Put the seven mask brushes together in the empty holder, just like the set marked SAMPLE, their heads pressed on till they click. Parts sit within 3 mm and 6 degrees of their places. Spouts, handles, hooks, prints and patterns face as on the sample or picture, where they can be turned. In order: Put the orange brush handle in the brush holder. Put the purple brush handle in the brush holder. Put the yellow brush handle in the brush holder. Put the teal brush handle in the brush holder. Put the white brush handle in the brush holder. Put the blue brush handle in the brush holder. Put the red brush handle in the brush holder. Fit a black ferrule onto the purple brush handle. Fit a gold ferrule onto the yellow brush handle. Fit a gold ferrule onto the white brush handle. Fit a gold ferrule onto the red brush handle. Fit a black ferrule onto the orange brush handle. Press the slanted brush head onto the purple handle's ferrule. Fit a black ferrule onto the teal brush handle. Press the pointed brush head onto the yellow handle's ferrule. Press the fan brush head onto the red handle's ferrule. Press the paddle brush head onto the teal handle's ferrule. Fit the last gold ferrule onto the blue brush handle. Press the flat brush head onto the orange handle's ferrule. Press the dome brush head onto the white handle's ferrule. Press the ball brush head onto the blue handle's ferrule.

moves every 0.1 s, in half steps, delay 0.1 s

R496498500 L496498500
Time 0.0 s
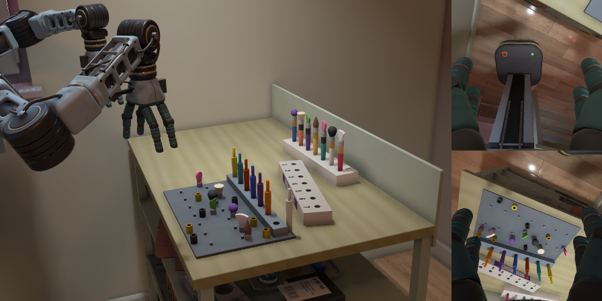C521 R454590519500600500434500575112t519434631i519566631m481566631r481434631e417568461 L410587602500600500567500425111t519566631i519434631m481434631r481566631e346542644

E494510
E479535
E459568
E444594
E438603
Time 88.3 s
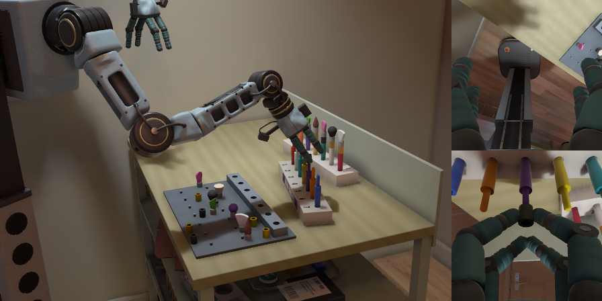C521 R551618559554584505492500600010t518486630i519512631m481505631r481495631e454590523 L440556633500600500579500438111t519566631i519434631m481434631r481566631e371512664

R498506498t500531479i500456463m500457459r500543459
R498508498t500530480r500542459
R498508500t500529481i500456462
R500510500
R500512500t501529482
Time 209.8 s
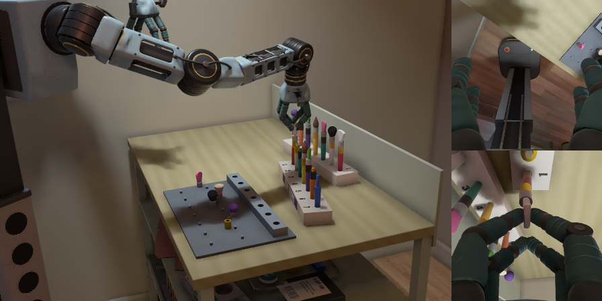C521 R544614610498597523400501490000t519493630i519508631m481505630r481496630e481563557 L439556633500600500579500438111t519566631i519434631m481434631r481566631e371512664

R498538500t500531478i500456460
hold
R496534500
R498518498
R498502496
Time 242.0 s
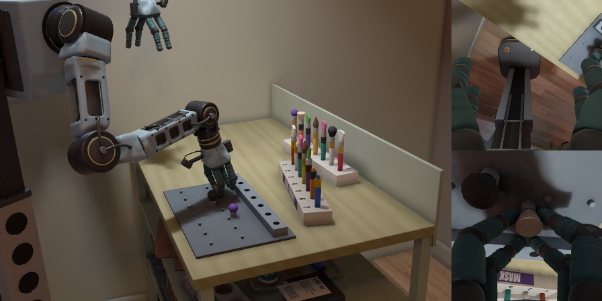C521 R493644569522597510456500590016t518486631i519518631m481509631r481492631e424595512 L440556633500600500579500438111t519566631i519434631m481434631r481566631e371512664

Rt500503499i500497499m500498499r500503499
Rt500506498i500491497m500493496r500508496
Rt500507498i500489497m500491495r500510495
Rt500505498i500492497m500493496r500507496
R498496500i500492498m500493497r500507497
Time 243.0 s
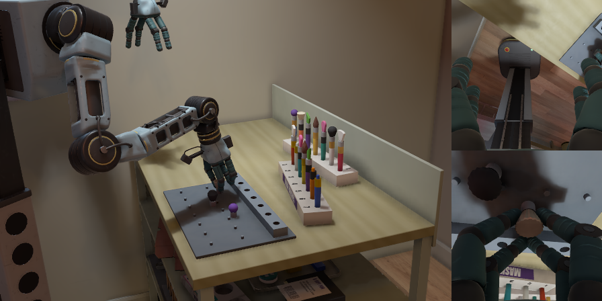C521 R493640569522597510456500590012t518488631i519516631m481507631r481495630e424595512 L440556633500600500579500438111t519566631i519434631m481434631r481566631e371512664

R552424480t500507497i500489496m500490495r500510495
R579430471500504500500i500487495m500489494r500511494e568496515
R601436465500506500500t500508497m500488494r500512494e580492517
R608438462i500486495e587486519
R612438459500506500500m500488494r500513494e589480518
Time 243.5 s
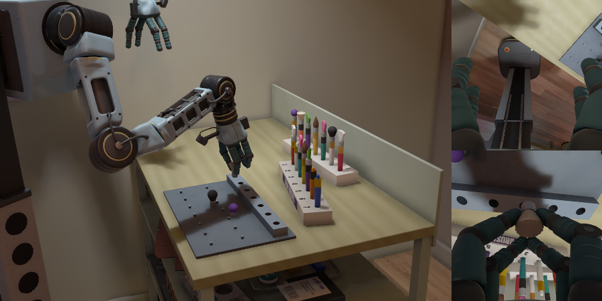C521 R506627565521597511458499591012t518489630i519516631m481506630r481495630e434594513 L440556633500600500579500438111t519566631i519434631m481434631r481566631e371512664

R612438459500506498500t500508497m500487494
R612438459500506498500
R612438459500506498500
R612438459500506498500
R612444459500506498500
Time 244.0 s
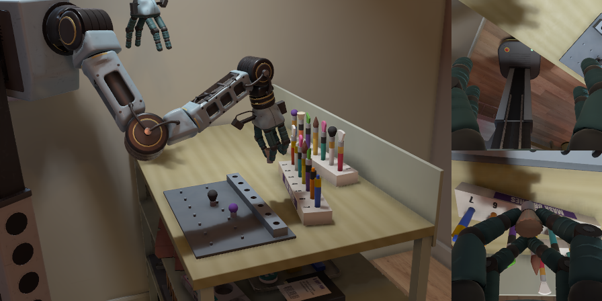C521 R529615557521597510461499592011t518488630i519516631m481506630r481495630e452589516 L440556633500600500579500438111t519566631i519434631m481434631r481566631e370512664

R610468460500506498500
R604496460500506498500
R585520466
R560528475500504496500
R533524486
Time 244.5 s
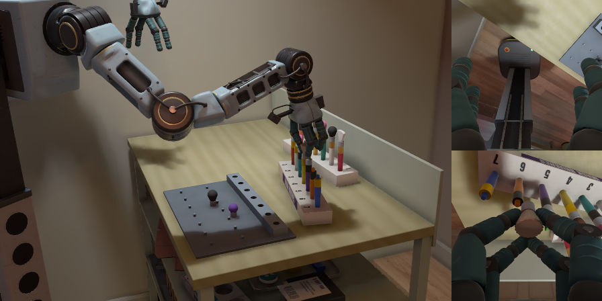C521 R550612550521597509465499594011t518488630i519516631m481506630r481495630e467579519 L440556633500600500579500438111t519566631i519434631m481434631r481566631e370512664

hold
hold
hold
hold
hold
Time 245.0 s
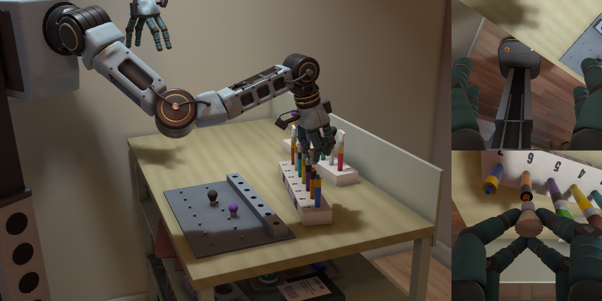C521 R553615548523597509465499594011t518488630i519516631m481506630r481495630e469578520 L440556633500600500579500438111t519566631i519434631m481434631r481566631e370512664

R496504496498500500500
R496508496
R496510496
R496508498
R496506498
R496506500
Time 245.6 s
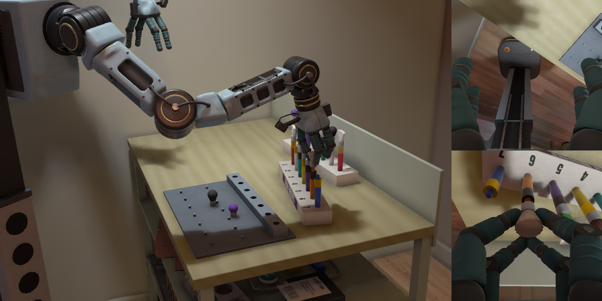C521 R553616548523597508465500594011t518488630i519516631m481506630r481495630e468578520 L440556633500600500579500438111t519566631i519434631m481434631r481566631e370512664

R498506500
R498506500
R498506498
R496506498
R496506498
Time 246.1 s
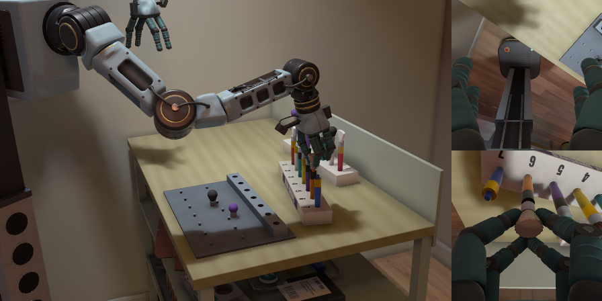C521 R553618548523597508465500594011t518488630i519516631m481506630r481495630e468578520 L440556633500600500579500438111t519566631i519434631m481434631r481566631e370512664

hold
hold
R498506500t500516492i500474486m500476485r500524484
Rt500526484i500460472m500463470r500537469
R498508500t500531480i500455464m500458461r500542460
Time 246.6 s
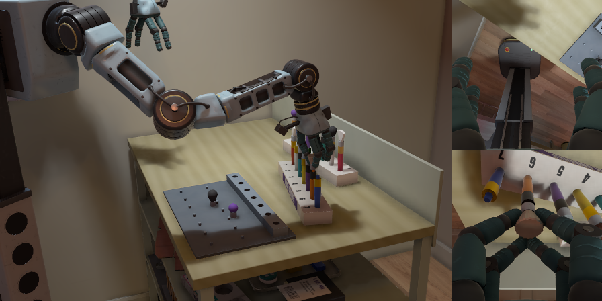C521 R553618548523597508465500594010t518489630i519515630m481506630r481496630e468578520 L440556633500600500579500438111t519566631i519434631m481434631r481566631e370512664

R498510500
R498512498i500456464
R500516498
R500522500
R502530500
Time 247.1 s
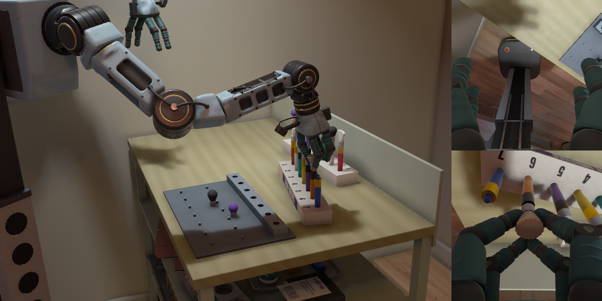C521 R553618548523597508465500594008t518490629i519514630m481505630r481496630e468578521 L439556633500600500579500438111t519566631i519434631m481434631r481566631e371512664

R502536500
R502538500
R502538500
R500530500
R500516498
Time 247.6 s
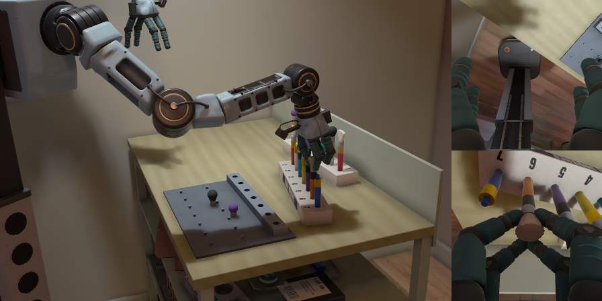C521 R553620548523597508465500594008t518490629i519514630m481505630r481496630e469578521 L439556634500600500579500438111t519566631i519434631m481434631r481566631e371512664

R498506498
R500504498
hold
hold
hold
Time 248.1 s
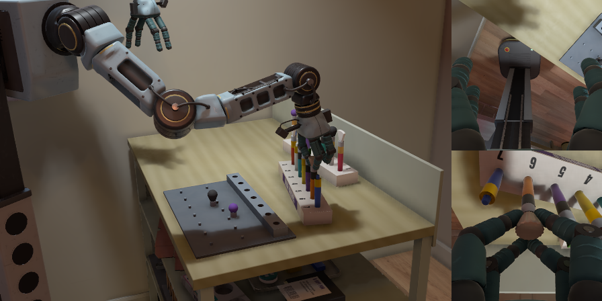C521 R553620548522597508465500594008t518490629i519514630m481505630r481496630e468578521 L440556634500600500579500438111t519566631i519434631m481434631r481566631e371512664

hold
hold
R498500500
hold
hold
hold
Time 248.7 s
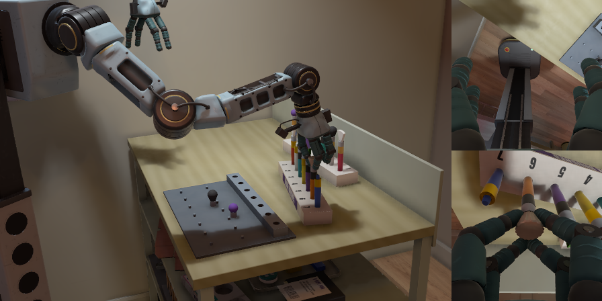C521 R553620548522597508465500594008t518490629i519514630m481505630r481496630e468578521 L440556633500600500579500438111t519566631i519434631m481434631r481566631e371512664

hold
R496498500
Rm500460461r500540460
Rm500461461r500539460
Rt501530480i500456465
R498498498t500523486i500464476m500469473r500531472
Rt500508496i500486494m500490493r500510493
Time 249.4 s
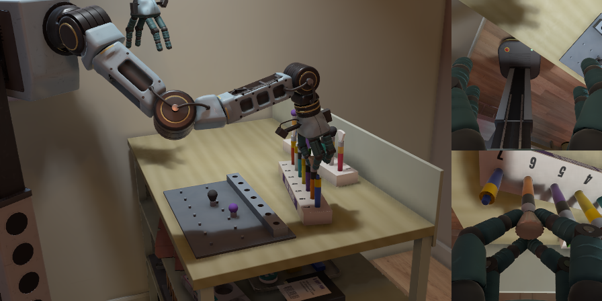C521 R553620548523597508465500594008t518490629i519514630m481505629r481496630e468578521 L440556633500600500579500438111t519566631i519434631m481434631r481566631e370512664

Rt500499500i500501500m500505500r500495500
Rt500497500i500503500m500508501r500492501
Rt500496500i500505500m500509501r500491501
Rt500485501i500514501m500519502r500479502
Rt500485501i500515500
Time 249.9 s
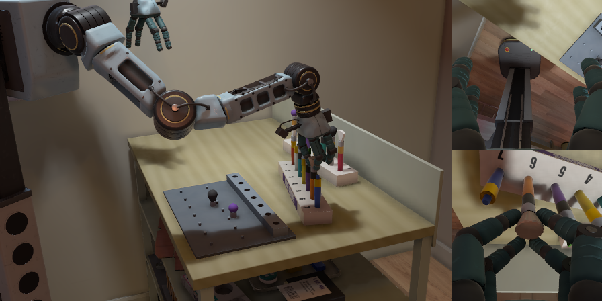C521 R553620548523597508465500594015t518487629i519518630m481512630r481490630e468578521 L440556633500600500579500438111t519566631i519434631m481434631r481566631e370512664

Rt500491501i500508501r500487501
Ri500499500
Rm500502500
R496496500
R496482500r500501500
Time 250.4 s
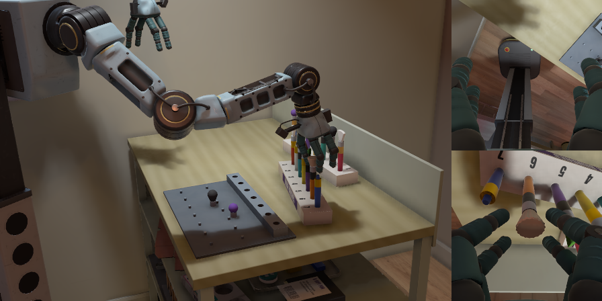C521 R553620548523597508465500594037t518474631i519527631m481527631r481473631e468578521 L440556633500600500579500438111t519566631i519434631m481434631r481566631e370512664

R494466501m500499500
R482446500
R464438504500496500500
R432452507500494500500m500499500r500501500
R403478513500490500500
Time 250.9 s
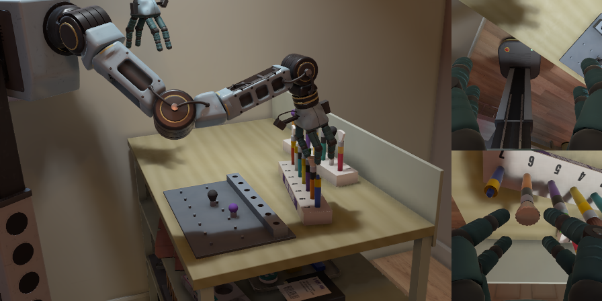C521 R551613548523597508465500594035t518474631i519526631m481526631r481474631e468578519 L440556633500600500579500438111t519566631i519434631m481434631r481566631e370512664

R381510515500488500500
R373532516500488500500
R371546516500488502500
R373552516500488502500e401544479
R373552516500488502500
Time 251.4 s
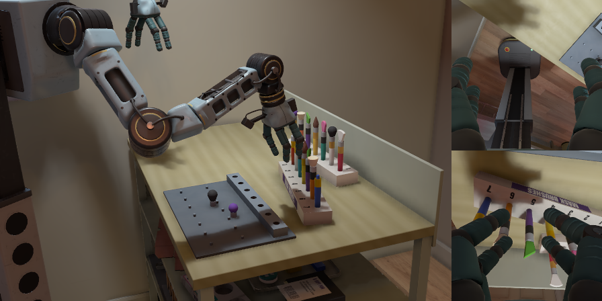C521 R530614551523597510458501591035t518474631i519526631m481526631r481474631e453586512 L440556633500600500579500438111t519566631i519434631m481434631r481566631e370512664

R373554518500488502500
R371554518500488502500
R373554518500488502500
R375552516500488502500
R383550515500488502500
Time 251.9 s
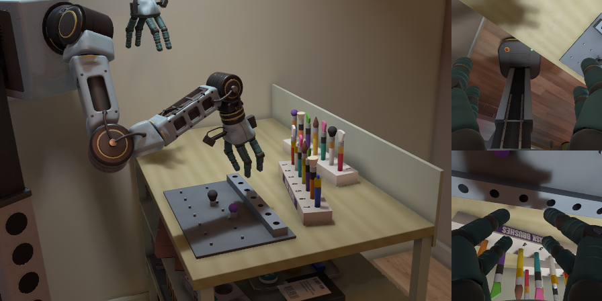C521 R506625555522597511451501587035t518474631i519526631m481526631r481474631e432592507 L440556633500600500579500438111t519566631i519434631m481434631r481566631e370512664

R401540513500490502500e418494485
R423530511500492502500e437494491
R453518507
hold
hold
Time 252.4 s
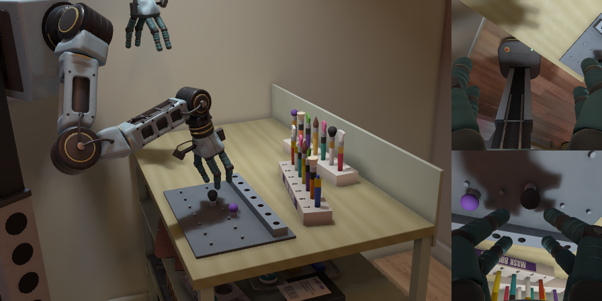C521 R488633557521597512446501584035t518474631i519526631m481526631r481474631e416591504 L440556633500600500579500438111t519566631i519434631m481434631r481566631e371512664

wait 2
R496498498
R498500500
R502512502502500500500
R507526505
R507536505
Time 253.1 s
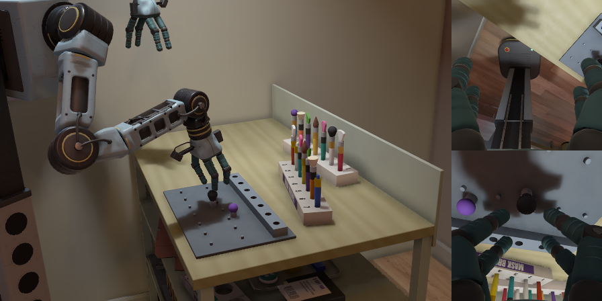C521 R487634557520597513445500584035t518474631i519526631m481526631r481474631e416591504 L440556633500600500579500438111t519566631i519434631m481434631r481566631e371512664

R502538504
R500528502
hold
hold
hold
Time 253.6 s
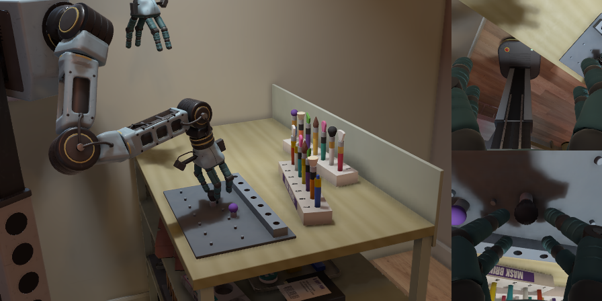C521 R488640558520597513445500584035t518474631i519526631m481526631r481474631e416591505 L440556633500600500579500438111t519566631i519434631m481434631r481566631e371512664

hold
Rt500504500i500496500m500495500r500505500
hold
Rt500504500i500496500m500495500r500505500
Rt500504500i500496500m500495500r500505500
Rt500504500i500496500m500495500r500505500
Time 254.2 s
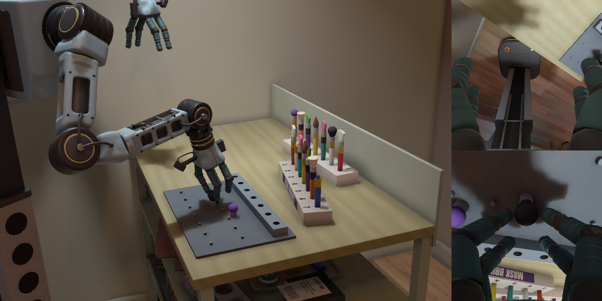C521 R488640558520597514445500584028t518478631i519522631m481522631r481479631e416591505 L440556633500600500579500438111t519566631i519434631m481434631r481566631e371512664

Rt500504500i500496500m500495500r500505500
Rt500504500i500496500m500495500r500505500
Rt500499500i500501500m500495500r500505500
Rm500495500r500505500
Rm500495500r500505500
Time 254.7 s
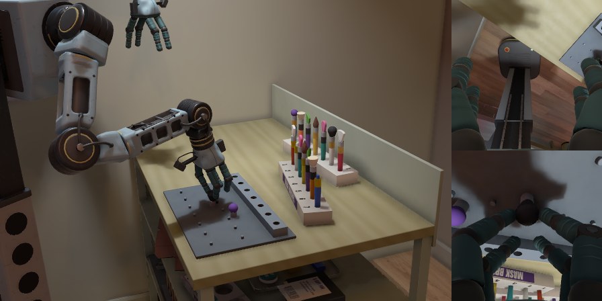C521 R488640558520597513445500584023t518481631i519520631m481515631r481485631e416591505 L440556633500600500579500438111t519566631i519434631m481434631r481566631e371512664

Rm500495500r500505500
Rm500495500r500505500
Rm500495500r500505500
Rm500495500r500505500
Rt500502500i500497500m500497499r500503499
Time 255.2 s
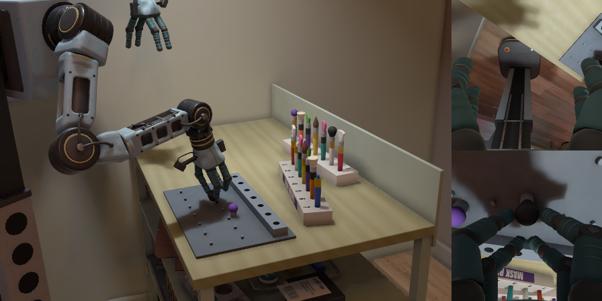C521 R488640558520597513445500584025t518480631i519521631m481508631r481492631e416591505 L440556633500600500579500438111t519566631i519434631m481434631r481566631e371512664

Rt500506499i500491498m500492496r500508496
Rt500504500i500495500m500497499r500503499
Rt500501500i500498500m500496499r500504499
Rt500504498i500492497m500491496r500509496
Rt500508497i500486495m500485493r500515493
Rt500509496i500485494m500485492r500516492
Ri500486495
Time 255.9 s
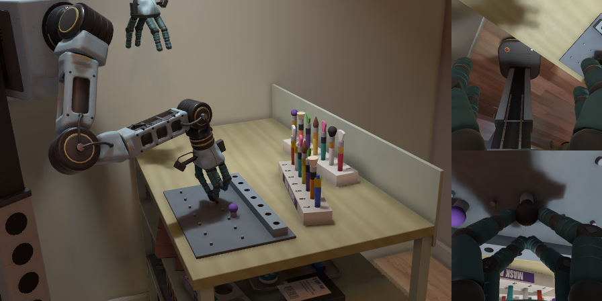C521 R488640558520597513445500584020t518482631i519518631m481506631r481495631e416591505 L440556633500600500579500438111t519566631i519434631m481434631r481566631e371512664

R496492500
R496474498m500485493
R500454500t500508498
R511436507
R528426519e552512516
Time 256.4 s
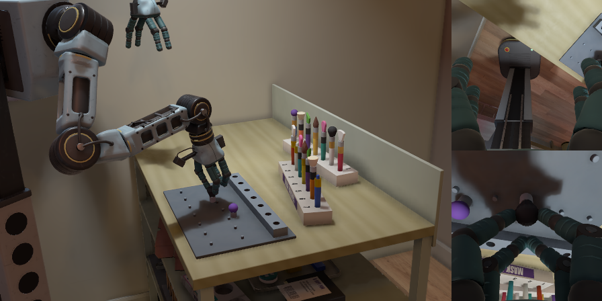C521 R488636558520597513445500584020t518482630i519518631m481506631r481495631e416591504 L440556633500600500579500438111t519566631i519434631m481434631r481566631e371512664

R554432536500498500500e582518535
R580444553
R600452563
R608456569500498500500
R610456570
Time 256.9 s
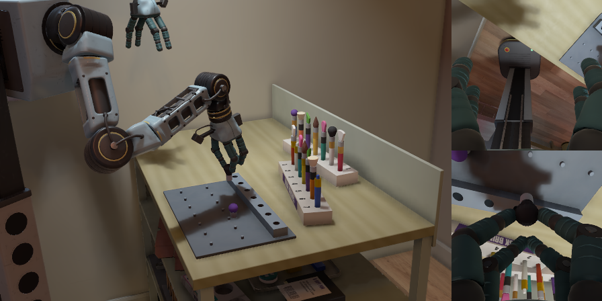C521 R502625567520597514445500583020t518482630i519518631m481506631r481495631e432594511 L440556633500600500579500438111t519566631i519434631m481434631r481566631e371512664

R610456570500498498500
R610456570e611472580
R610456570500498498500e604464585
R610456570e596456588
R610456570502498498500
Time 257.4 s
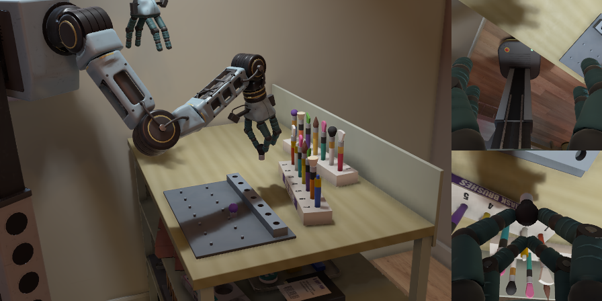C521 R524617581519597513444500583020t518482630i519518631m481506631r481495631e456590526 L440556633500600500579500438111t519566631i519434631m481434631r481566631e370512664

R608458569
R602462565
R582476553
R561490540502498496500
R535500524
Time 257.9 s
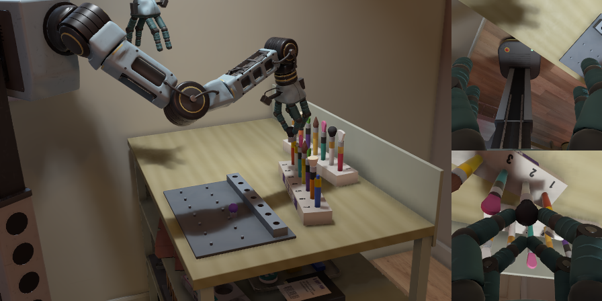C521 R545610594519597514443499582020t518482630i519518631m481506631r481495631e473578543 L440556634500600500579500438111t519566631i519434631m481434631r481566631e370512664

hold
hold
hold
hold
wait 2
R496500500
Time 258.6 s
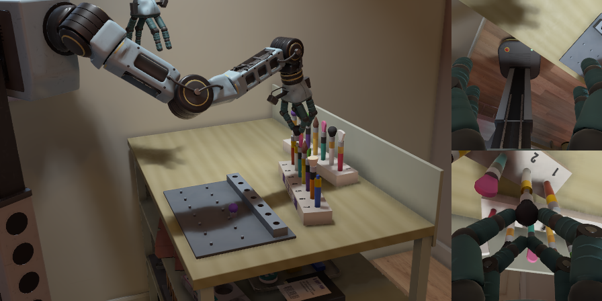C521 R548611596520597514442500582020t518482630i519518631m481506631r481495631e475575547 L440556633500600500579500438111t519566631i519434631m481434631r481566631e370512664

R496502500
R496506500
R496506500
R496506500
R496506500
R498506498
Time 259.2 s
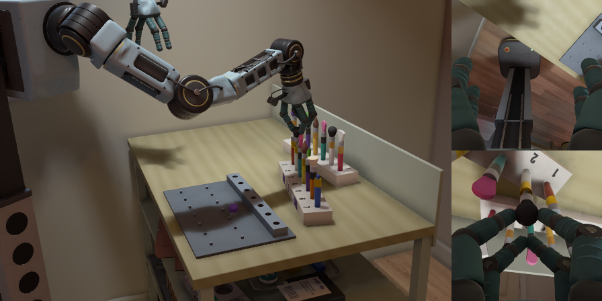C521 R548612596520597514442500582020t518482630i519518631m481506631r481495631e475576547 L440556633500600500579500438111t519566631i519434631m481434631r481566631e370512664

R498506498
R496506498
R496508500
hold
hold
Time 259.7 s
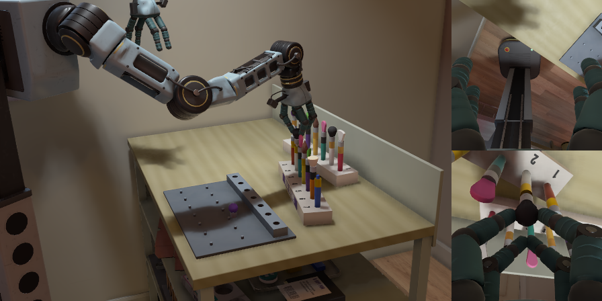C521 R548613596520597514442500582020t518482630i519518631m481506631r481495631e474576547 L440556633500600500579500438111t519566631i519434631m481434631r481566631e370512664

hold
Rt500514494i500478490m500477486r500523486
R498504498t500521491i500468483m500469478r500532478
R500508498t501521490i500468482m500468477r500532477
R500514498
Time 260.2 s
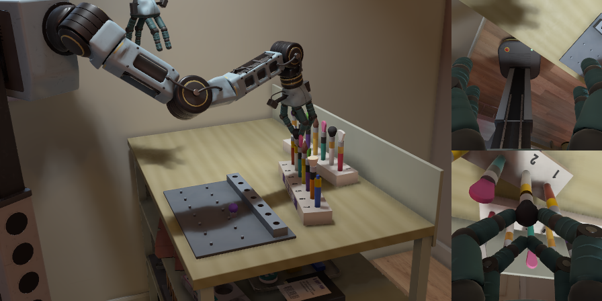C521 R548613596520597514442500582019t518483630i519518630m481505631r481495631e474576547 L440556633500600500579500438111t519566631i519434631m481434631r481566631e371512664

R500518500i500468482r500532477
R500524500t500520491
R500530502
R502534502
R502538502
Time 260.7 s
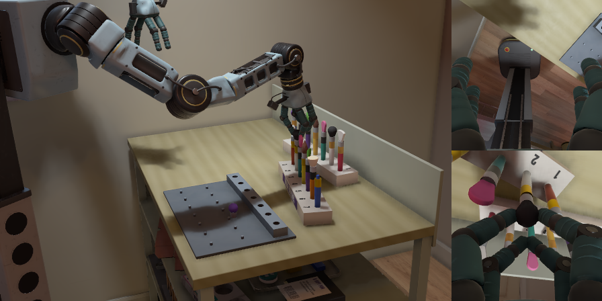C521 R548615596520597514442500582018t519484629i519518630m481505631r481495631e474576547 L439556633500600500579500438111t519566631i519434631m481434631r481566631e371512664

R502542502
hold
R500532502
R500516500
R498500498
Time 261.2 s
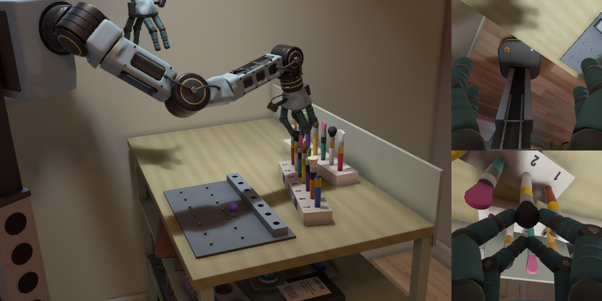C521 R548616596520597514442500582018t518484629i519518629m481505631r481495631e475575548 L438556633500600500579500438111t519566631i519434631m481434631r481566631e371512664

R498498498500500500500
R498498498
R496498498
hold
hold
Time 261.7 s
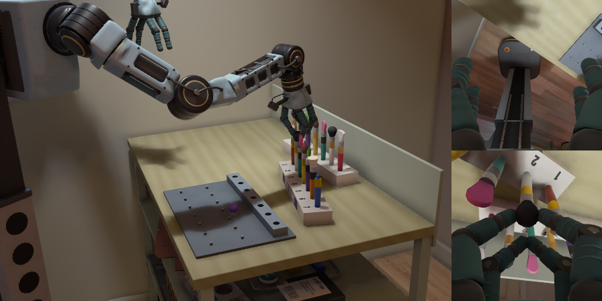C521 R548615596520597514442500582019t519483629i519518629m481505631r481495631e474576547 L440556634500600500579500438111t519566631i519434631m481434631r481566631e371512664

hold
Rt500516494i500475489m500475484r500525484
Rt500505499i500491498m500491496r500509496
Rt500499500i500501500m500501500r500499500
Rt500497500i500503500m500503500r500497500
Rt500495500i500505500m500505500r500495500
Rt500489501i500510501m500517500r500482500
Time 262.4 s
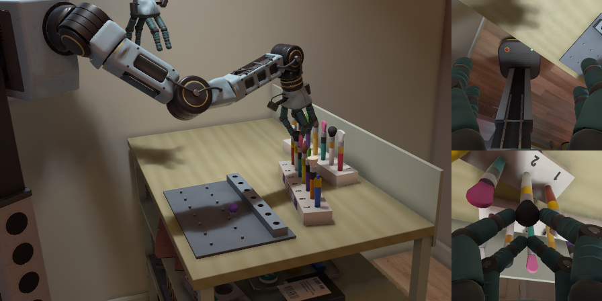C521 R548615596520597514442500582023t519481629i519520630m481507631r481493632e474576547 L440556633500600500579500438111t519566631i519434631m481434631r481566631e370512664

Rt500490501m500517500r500483500
Rt500496502i500503501
R496494498t500502500i500498500
R496476498t500504501
R493456495t500502500
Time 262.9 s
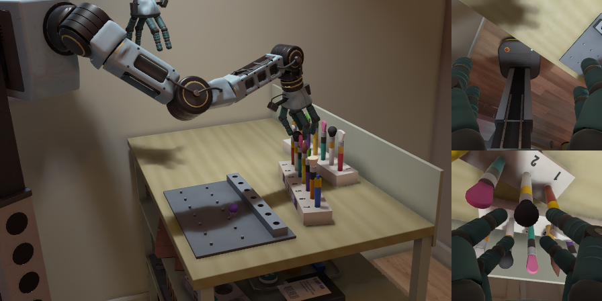C521 R548616596520597514442500582039t519473631i519528631m481524631r481476631e474576547 L440556633500600500579500438111t519566631i519434631m481434631r481566631e370512664

R475448475502500498500
R452452449504500496500e476530444
R431476423505502493500e451552417
R417502407507502491500e431560401
R411526401507502491500e412560395
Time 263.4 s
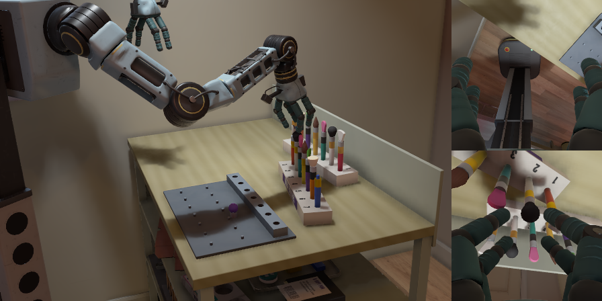C521 R543608590522596516443500582035t519475631i519526631m481525631r481475631e471580539 L440556634500600500579500438111t519566631i519434631m481434631r481566631e370512664

R408542399505502491500e398556399
R408550399505502491500e387548406
R410552399505502491500e377540411
R412552399505502491500e368528418
R412552397505502491500e361518427
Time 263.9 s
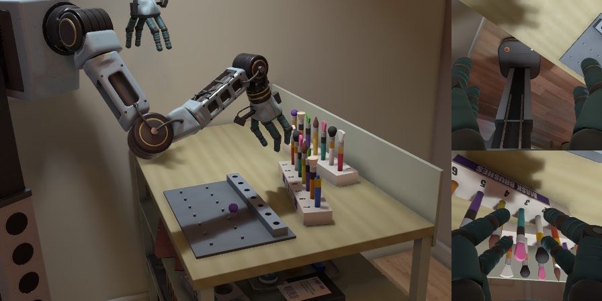C521 R526615571529594520444499583035t519475631i519526631m481525631r481475631e451591519 L440556633500600500579500438111t519566631i519434631m481434631r481566631e370512664

R412552397505502489500e354508434
R410554397505502489500e351496442
R413552401505502489500e352486452
R417548407503502492500e361476465
R431540421503502494500
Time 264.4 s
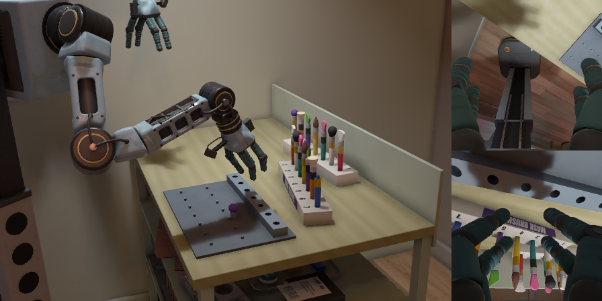C521 R509626552535590524444500583035t519475631i519526631m481525631r481475631e422593506 L440556633500600500579500438111t519566631i519434631m481434631r481566631e371512664

R447530437501502494500
R466520462
hold
hold
hold
